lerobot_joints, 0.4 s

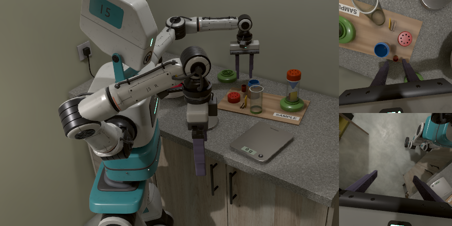R joints 5 138 18 89 141 -107 13, 324 -392 383, 0 0 -100, 0 100 0, 128. L joints 117 65 -122 67 103 -89 88, 482 542 95, -1 -1 -100, -100 0 1, 47. Torso joints 387. Base. Camera 386 -1257 1076, -13 83 -54, 99 9 -10
{"right_j1.pos": 5.5, "right_j2.pos": 138.0, "right_j3.pos": 17.6, "right_j4.pos": 89.3, "right_j5.pos": 140.6, "right_j6.pos": -107.5, "right_j7.pos": 13.2, "right_grip.pos": 100, "left_j1.pos": 117.1, "left_j2.pos": 65.1, "left_j3.pos": -121.6, "left_j4.pos": 66.6, "left_j5.pos": 103.2, "left_j6.pos": -88.7, "left_j7.pos": 88.3, "left_grip.pos": 37, "t1.pos": 387.2, "forward.pos": 0.0, "left.pos": 0.0, "turn_left.pos": 0.0}

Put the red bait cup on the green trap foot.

{"right_j1.pos": 5.4, "right_j2.pos": 138.1, "right_j3.pos": 17.7, "right_j4.pos": 89.2, "right_j5.pos": 140.6, "right_j6.pos": -107.6, "right_j7.pos": 13.2, "right_grip.pos": 100, "left_j1.pos": 114.6, "left_j2.pos": 66.0, "left_j3.pos": -120.7, "left_j4.pos": 67.8, "left_j5.pos": 102.2, "left_j6.pos": -86.4, "left_j7.pos": 88.9, "left_grip.pos": 37, "t1.pos": 386.2, "forward.pos": 0.0, "left.pos": 0.0, "turn_left.pos": 0.0}
